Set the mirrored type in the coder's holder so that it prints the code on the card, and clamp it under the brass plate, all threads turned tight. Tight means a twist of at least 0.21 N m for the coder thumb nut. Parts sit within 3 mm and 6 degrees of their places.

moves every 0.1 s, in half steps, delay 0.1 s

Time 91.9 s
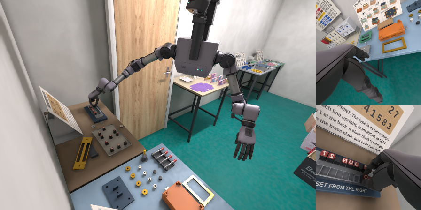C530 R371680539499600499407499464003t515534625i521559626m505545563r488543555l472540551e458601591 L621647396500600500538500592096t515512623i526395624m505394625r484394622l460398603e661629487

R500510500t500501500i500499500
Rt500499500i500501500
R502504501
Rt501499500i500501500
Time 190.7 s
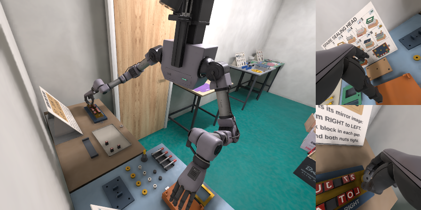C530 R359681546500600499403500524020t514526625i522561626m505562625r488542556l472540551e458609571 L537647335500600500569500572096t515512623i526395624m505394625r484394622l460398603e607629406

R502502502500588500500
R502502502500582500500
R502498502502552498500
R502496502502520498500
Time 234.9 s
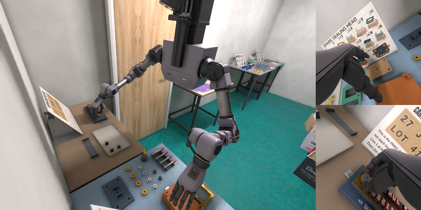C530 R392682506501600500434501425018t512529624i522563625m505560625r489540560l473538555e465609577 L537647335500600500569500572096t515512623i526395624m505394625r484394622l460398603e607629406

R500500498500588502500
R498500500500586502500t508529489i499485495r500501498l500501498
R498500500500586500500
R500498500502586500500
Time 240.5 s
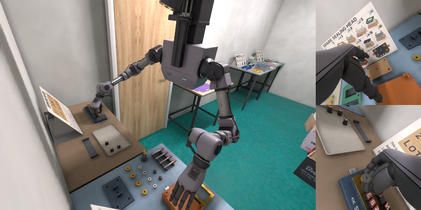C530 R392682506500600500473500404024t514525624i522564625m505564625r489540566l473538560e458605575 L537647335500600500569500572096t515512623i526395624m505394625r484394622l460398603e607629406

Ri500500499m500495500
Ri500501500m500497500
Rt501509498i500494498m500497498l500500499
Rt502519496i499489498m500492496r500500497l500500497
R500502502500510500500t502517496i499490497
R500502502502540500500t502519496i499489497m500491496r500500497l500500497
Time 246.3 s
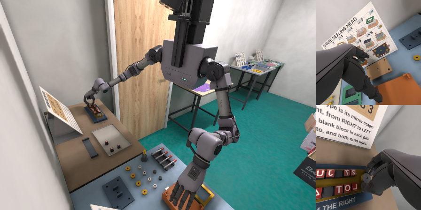C530 R360682546500600500400500492027t515525624i522567625m505567625r489540566l473537559e457606574 L537647335500600500569500572096t515512623i526395624m505394625r484394622l460398603e607629406

Ri500496500m500496500
Ri500496500m500496500
Ri500496500m500496500
Ri500501500m500498500
Rt501508499i500497499m500497499
Rt502519496i499492497m500493496r500500497l500500498
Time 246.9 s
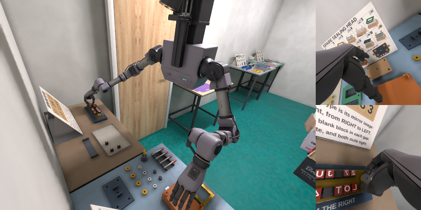C530 R359682546500600500400500492024t515523624i522563625m505562625r489540566l473537559e457606574 L537647335500600500569500572096t515512623i526395624m505394625r484394622l460398603e607629406

Rt503528491i499486495m500488494
Rt502525492r500500497l500500497
R500500500500510500500t501517495i499490497m500490496r500500497
R500500502500540500500l500500498
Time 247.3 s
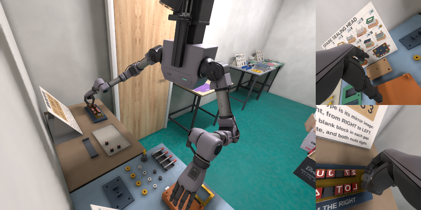C530 R360682546500600500400500493019t515528624i522562625m505562625r489540563l473537557e457606574 L537647335500600500569500572096t515512623i526395624m505394625r484394622l460398603e607629406

R500500502500568500500r500500497l500500498
R500500502502580500500t502518495r500501497l500500498
R500500502502584500500t502521493i499488496m500488495l500501498
R502500502500582500500t502519495i499490497m500490496r500501498l500501498
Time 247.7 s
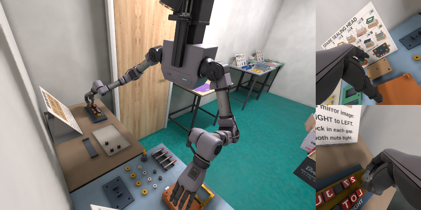C530 R359682546500600500409500540019t515527624i522562625m505562625r489540559l473538554e458612567 L537647335500600500569500572096t515512623i526395624m505394625r484394622l460398603e607629406

R502500502500584500500t502518495r500501498l500501498
R502500502502582498500l500501498
R502500500502574498500r500501499
R502500500502542500500t503521494i499490497m500489496r500501499l500501499
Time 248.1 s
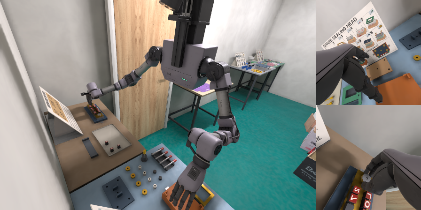C530 R359682547500600500448500585020t514527624i522561625m505562625r488542557l473539552e453619550 L537647335500600500569500572096t515512623i526395624m505394625r484394622l460398603e607629406

Rt504523493i499488496m500488495r500501499l500501499
Rt505526491i499487495m500486493
R502500500500500498500i499486495
hold
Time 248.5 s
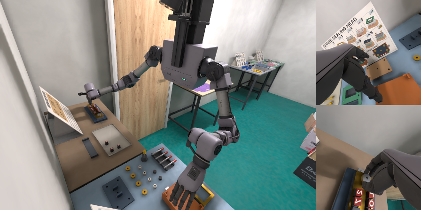C530 R360682547499600500458500591019t513528624i522561625m505562625r488543556l472540551e450620543 L537647335500600500569500572096t515512623i526395624m505394625r484394622l460398603e607629406

Rt506526491
Rt504517495i499491497m500490496
R504500502t501504499i500498499m500498499
Rt499500500i500501500m500501500
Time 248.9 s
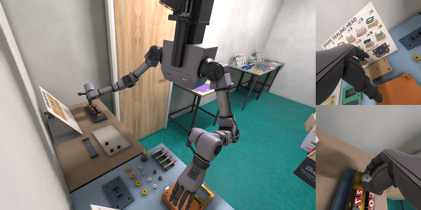C530 R360682547500600500459500591019t514527624i522562625m505562625r488543556l472540550e450619542 L537647335500600500569500572096t515512623i526395624m505394625r484394622l460398603e607629406

Rt499499500
hold
Rt500499500i500500499m500501500
Rt500497500i500503500m500504500
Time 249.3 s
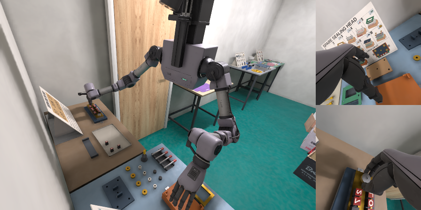C530 R360682547500600500459500591024t513525624i522564626m505564625r488543556l472540550e450619543 L537647335500600500569500572096t515512623i526395624m505394625r484394622l460398603e607629406

Rt501493500i501509500m500508500r500499504l500499503
Ri501509500m500507500r500499505l500499504
Rt501498500i500505500r500499506l500499504
Rt502499500r500499505l500499505
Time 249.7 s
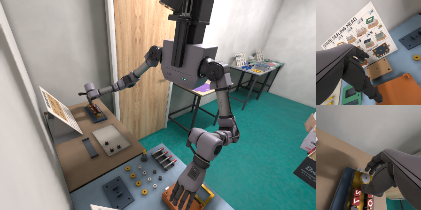C530 R360682547500600500459500591036t513521624i523573625m505571626r488542560l473539554e450619543 L537647335500600500569500572096t515512623i526395624m505394625r484394622l460398603e607629406

Ri500499500r500499505l500499504
Rt502499501l500499504
Rt502498501
R500498498t502498501
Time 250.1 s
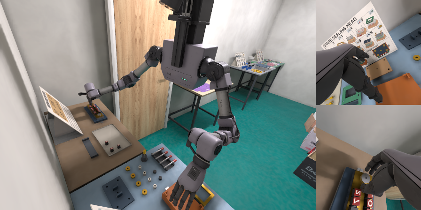C530 R360682547500600500458500591035t514522624i523572625m505572626r489541565l473538559e450619543 L537647335500600500569500572096t515512623i526395624m505394625r484394622l460398603e607629406

R500494498
R500488498
R500482500t501497500
R500482500500490500500
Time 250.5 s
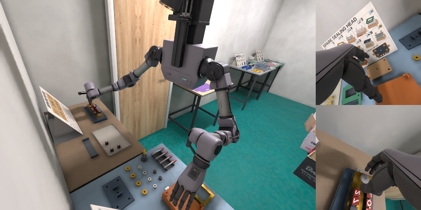C530 R360681547500600500458500591036t516521625i523572625m505572626r489541565l473538559e450619544 L537647335500600500569500572096t515512623i526395624m505394625r484394622l460398603e607629406

R500488502500460500500t499500500
R500496502500432500500t499502500
R500500502500418500500
R498500498498416500500
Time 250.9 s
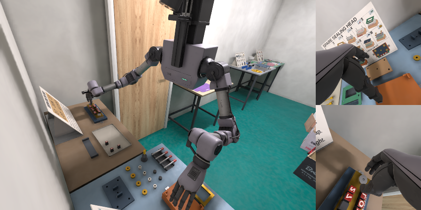C530 R360678547500600501431500572036t516521625i523572625m505572626r489541565l473538559e453617554 L537647335500600500569500572096t515512623i526395624m505394625r484394622l460398603e607629406

R498500498498416500500
R498500498498414500500
R500504500498416500500
R498508500498426502500
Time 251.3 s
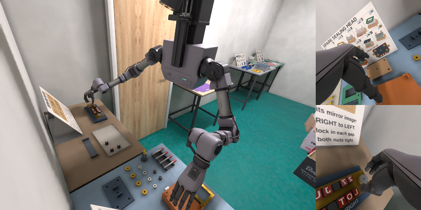C530 R360678547501600500404501527036t515521625i523572625m505572626r489541565l473538559e457608571 L537647335500600500569500572096t515512623i526395624m505394625r484394622l460398603e608629406

R498514500498458502500
R500516500500484502500
R500514498500498500500
R500510500
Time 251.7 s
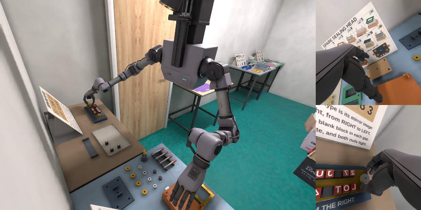C530 R360681546500600500400500492036t515521625i523572625m505572626r489541565l473538559e457604575 L537647335500600500569500572096t515512623i526395624m505394625r484394622l460398603e607629406

hold
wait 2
Rt500503500i500498500m500497500
Rt500506500i500495500m500494500
hold
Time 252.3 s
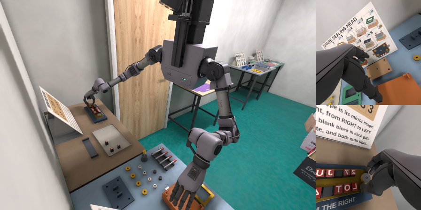C530 R360682546500600500400500492036t515521625i523572625m505572626r489541565l473538559e457606574 L537647335500600500569500572096t515512623i526395624m505394625r484394622l460398603e607629406

Rt499505500i500495500m500494500
Rt499500500i500495500m500494500
Ri500495500m500494500
Ri500495500m500494500
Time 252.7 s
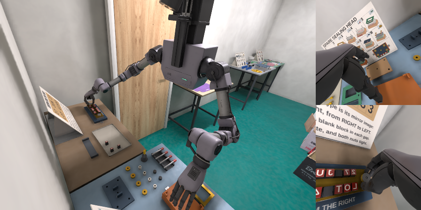C530 R360682546500600500400500492025t515526625i522566625m505565626r489541565l473538559e457605574 L537647335500600500569500572096t515512623i526395624m505394625r484394622l460398603e607629406

Ri500497500m500499499
Rt501511498i500497499m500497498
Rt502520494i500494497m500493496r500500498l500500498
Rt503528491i499489496m500488495r500500497
Ri499488496m500488494l500500497
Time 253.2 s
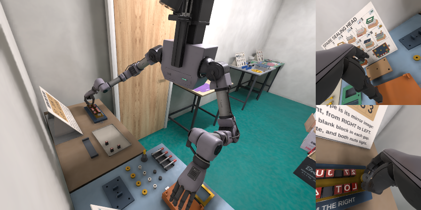C530 R360682546500600500400500492020t515527624i522563625m505561625r489541565l473538559e457606574 L537647335500600500569500572096t515512623i526395624m505394625r484394622l460398603e607629406

R498498500500510500500t503526491i499486496m500487494r500500497
R498498500500540500500r500500497l500500498
R498498500500568500500t504528490i499486495m500486494l500500498
R500500500500582500500t506529490r500501497l500500498
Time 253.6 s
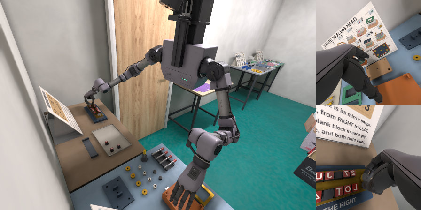C530 R360682546500600500400500498018t513528624i522562625m505560625r489541561l473538556e457607572 L537647335500600500569500572096t515512623i526395624m505394625r484394622l460398603e607629406

R500500502500586500500t508529489l500501498
R500498502502584500500r500501497l500501498
R502498502502584500500
R502500502502584500500t511529490i499488496m500485493r500501498l500501498
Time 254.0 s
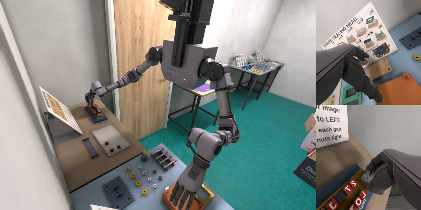C530 R360682546500600499416500554018t510528624i522561625m505561625r488542558l473538554e456617559 L537647335500600500569500572096t515512623i526395624m505394625r484394622l460398603e607629406

R500500500500574500500
R496498496500544500500t513529489i499486495m500492496
hold
hold
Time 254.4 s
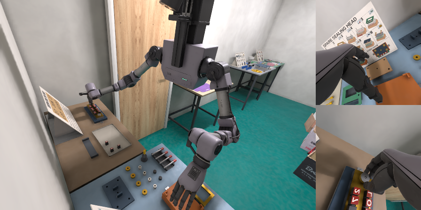C530 R361682547500600500456500590015t509529624i522562625m505556624r488543556l472539552e450620544 L537647335500600500569500572096t515512623i526395624m505394625r484394622l460398603e607629406

Rt512525491i499487495m500492496l500501499
R494498497t506512497i499494498m500496498
Rt499500500i500499500m500499500l500499500
Rt499499500i500501500m500500499l500499501
Rm500501500
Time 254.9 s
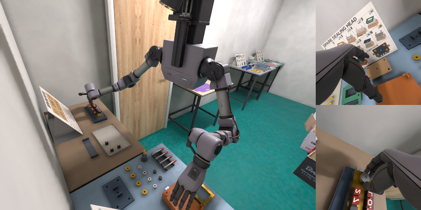C530 R361682547500600500459500591017t510529624i522563625m505558624r488543556l472540551e450620543 L537647335500600500569500572096t515512623i526395624m505394625r484394622l460398603e607629406

Rt501500500i500501500
Rt501499500i500502500m500501500
Rt502495500i501505500m500506500r500499502l500500501
Rt504492500i501508500m500513500r500499505l500499504
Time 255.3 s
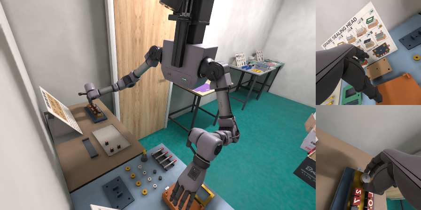C530 R360682547500600500459500591021t509526624i522565625m505560625r488543556l472539552e450620543 L537647335500600500569500572096t515512623i526395624m505394625r484394622l460398603e607629406

Rt504495500i501506500m500513500r500499505l500498505
Rt504499500m500507500r500499506l500499505
R500500500m500501500r500499505l500500504
Rt503500501r500499504
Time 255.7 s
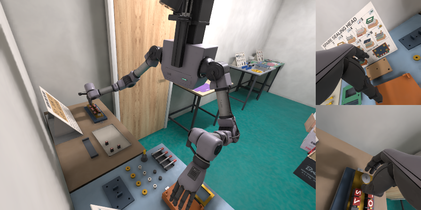C530 R360682547500600500458500591036t513522624i523572625m505573625r489541563l473538557e450619543 L537647335500600500569500572096t515512623i526395624m505394625r484394622l460398603e607629406

Rt503499501
Rr500500501
R500496500
R500490498t501498500
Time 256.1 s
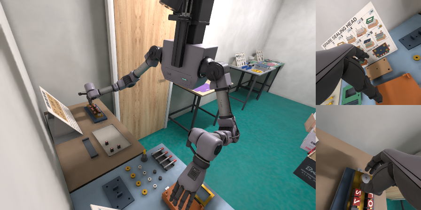C530 R360682547500600500458500591035t516523625i523572625m505572625r489540566l473538559e450619543 L537647335500600500569500572096t515512623i526395624m505394625r484394622l460398603e607629406

R500484500
R502480500t499500500
R500484500500476500500
R498494500500442500500
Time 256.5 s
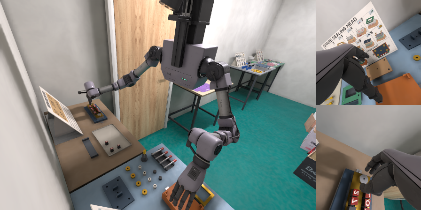C530 R360679547500600500458500591036t516521625i523572625m505572625r489540566l473538559e450619545 L537647335500600500569500572096t515512623i526395624m505394625r484394622l460398603e607629406

R500500502500424500500
R500500500500416500500m500500501
R498500498498416500500
R498500498498418500500
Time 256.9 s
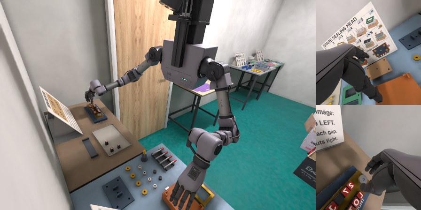C530 R360678547500600501420500560036t516522625i523572625m505572625r489540566l473538559e456615562 L537647335500600500569500572096t515512623i526395624m505394625r484394622l460398603e608629406

R500502500498416500500
R500506500498416500500
R498510500498440502500
R498514500500476502500
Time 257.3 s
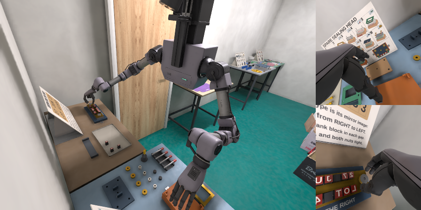C530 R360679546501600500400501503036t516522625i523572625m505572626r489540566l473538559e457604575 L537647335500600500569500572096t515512623i526395624m505394625r484394622l460398603e608629406

R500516500500494500500
R500512498
R498506500
hold
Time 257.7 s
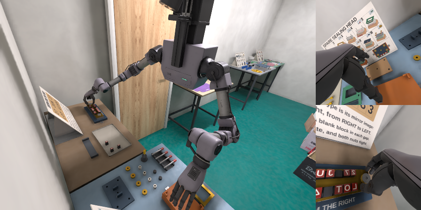C530 R360682546500600500400500492036t516522625i523572625m505572626r489540566l473538559e457605574 L537647335500600500569500572096t515512623i526395624m505394625r484394622l460398603e607629406

hold
R500500500t499502500i500499500m500499500
Rt499505500i500496500m500495500
Rt500506500i500495500m500494500
Rt500506500i500495500m500494500
Rt500501500i500495500m500494500
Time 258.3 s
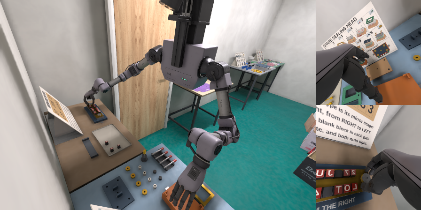C530 R360682546500600500400500492029t515525625i522569625m505568626r489540566l473538559e457606574 L537647335500600500569500572096t515512623i526395624m505394625r484394622l460398603e607629406

Ri500495500m500494500
Rt500500499i500495500m500494499
Ri499495500m500499499
Rt501506499i500499500m500498499
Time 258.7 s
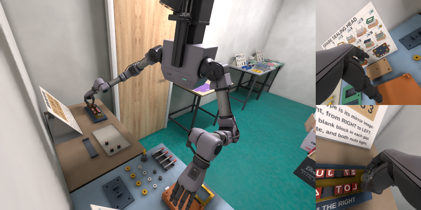C530 R360682546500600500400500492023t515525625i522564626m505563626r489540566l473538559e457606574 L537647335500600500569500572096t515512623i526395624m505394625r484394622l460398603e607629406

Rt501517496i500494498m500493497r500500499l500500499
Rt502524493i499491496m500489495r500500497l500500497
Rm500489496
Rt502521494i499490497r500500497
R500500502500524500500r500500497l500500498
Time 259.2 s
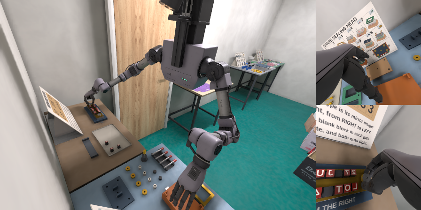C530 R360682546500600500400500492020t515527624i522562625m505562625r489540563l473538556e457606574 L537647335500600500569500572096t515512623i526395624m505394625r484394622l460398603e607629406

R500500502500556500500l500500498
R500500500500578500500t502522493m500489495r500500497l500500498
R500500502500584500500t505524492i499489496m500488494l500501498
R500500500500582500500t507527491i499487495m500488494r500501497l500501498
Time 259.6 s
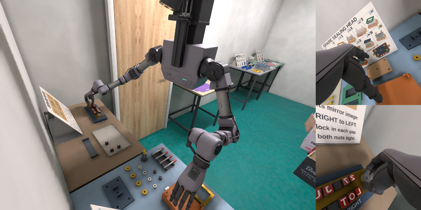C530 R360682547500600500406500533018t511528624i522562625m505560625r489540559l473538554e458611569 L537647335500600500569500572096t515512623i526395624m505394625r484394622l460398603e607629406

R500500498502584500500t509528490i499486495l500501498
R500498498502584500500r500501498l500501498
R500498498500584500500t513528490i499486495m500491496r500501499
R495498493500558500500i499485494m500496498r500501499l500501499
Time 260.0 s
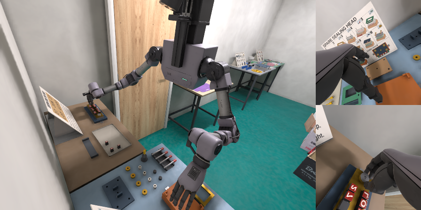C530 R361682548500600500442500582011t509532623i522562625m505554622r488542557l472540551e454619553 L537648335500600500569500572096t515512623i526395624m505394625r484394622l460398603e607629406

R491498493500526500500
R491498493
Rt516524490i499485494m500497499
Rt512522492i499486495m500498500r500501500
R491496493t507510498i499494498m500499500
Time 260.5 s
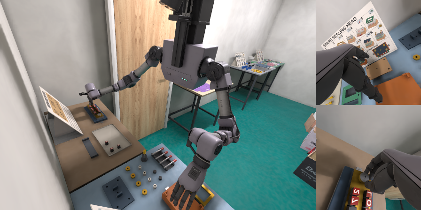C530 R361682548500600501459499591009t508533623i522561625m505553622r488543556l472540551e450620544 L537648335500600500569500572096t515512623i526395624m505394625r484394622l460398603e607629406

Rt500499500i500499500m500500499r500499500
Ri500500499m500501499r500499500
R492498495t501499500i500501500
Rm500501500
Rt502498500i500501500m500502500
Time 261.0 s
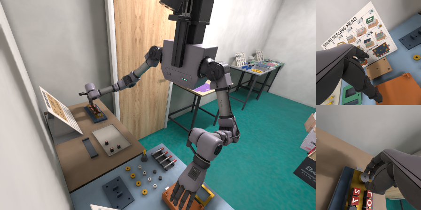C530 R361682548500600501459500591013t506531623i522564625m505555622r488542556l472540551e450620544 L537647335500600500569500572096t515512623i526395624m505394625r484394622l460398603e607629406

Rt503494500i501505500m500508501r500500502l500499501
Rt507490501i501510500m500516502r500499505l500499504
Rt508487501i501512500m500521502r500498506l501497505
Rt506488501i501512500m500517502r500498506l501498506
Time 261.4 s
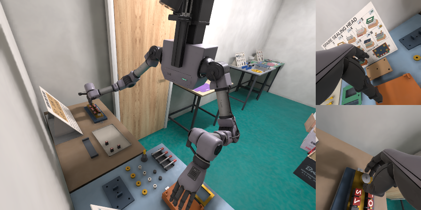C530 R360682547500600500459500591031t511523623i523571625m505567624r488541559l473539553e450619543 L537647335500600500569500572096t515512623i526395624m505394625r484394622l460398603e607629406

Rt503489501i501511501m500511501r500499505
Rt503488501m500506501l500500503
Rt502488500i500503500m500503500
Rt503488500r500500501
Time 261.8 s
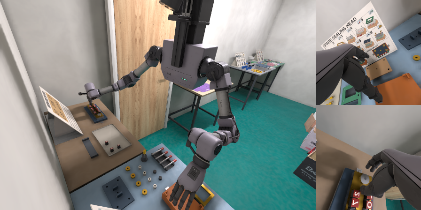C530 R360682548500600500459500591051t514516624i524583626m505582625r489540565l473537559e450619544 L537648335500600500569500572096t515512623i526395624m505394625r484394622l460398603e607629406

Rt503487500
Rt503486500
Rt503486500
Rt503486500
Rt503485500
R499502488
R499498488t504485499
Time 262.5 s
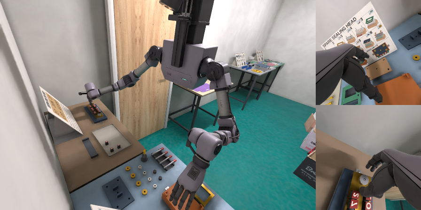C530 R360682549500600501459499591055t514513624i524583625m505583625r489540566l473537559e450619544 L537648335500600500569500572096t515512623i526395624m505394625r484394622l460398603e607629406

R499492490
R497484494t505491499
R497478494t505494500
R499464494t506497500
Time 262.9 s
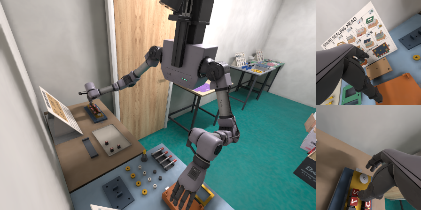C530 R361681548500600501458500591063t513505624i524583625m505583625r489540566l473537559e450619545 L537648335500600500569500572096t515512623i526395624m505394625r484394622l460398603e607629406

R504450496t503503500
R520436500t498509500
R538426498t497509500
R551426496t497506500
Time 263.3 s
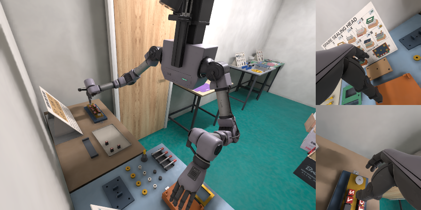C530 R362670547499600500458500591064t518504624i524583625m505583625r489540566l473537559e451616552 L537647335500600500569500572096t515512623i526395624m505394625r484394622l460398603e608629406

R553430496
R543446497
R530462497
R516480498
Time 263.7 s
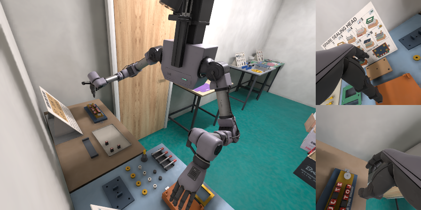C530 R371657546499600500458499591058t515510624i524583625m505583625r489540566l473537559e452604570 L537647335500600500569500572096t515512623i526395624m505394625r484394622l460398603e608629406

R506494499
hold
hold
hold
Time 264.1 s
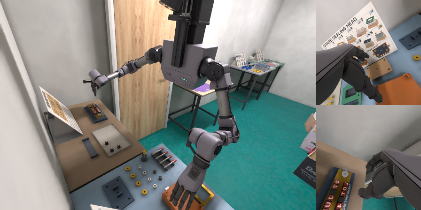C530 R374654546500600500458500591058t515510624i524583625m505583625r489540566l473537559e451600573 L537647335500600500569500572096t515512623i526395624m505394625r484394622l460398603e607629406

hold
hold
hold
hold
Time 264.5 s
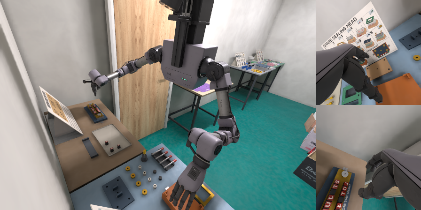C530 R374654546500600500458500591058t515510624i524583625m505583625r489540566l473537559e451600573 L537647335500600500569500572096t515512623i526395624m505394625r484394622l460398603e607629406

hold
hold
hold
hold
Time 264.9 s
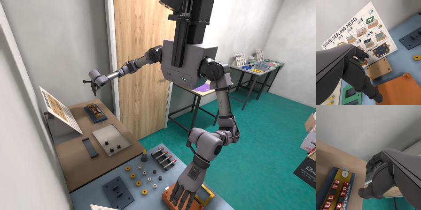C530 R374654546500600500458500591058t515510624i524583625m505583625r489540566l473537559e451600573 L537647335500600500569500572096t515512623i526395624m505394625r484394622l460398603e607629406

done
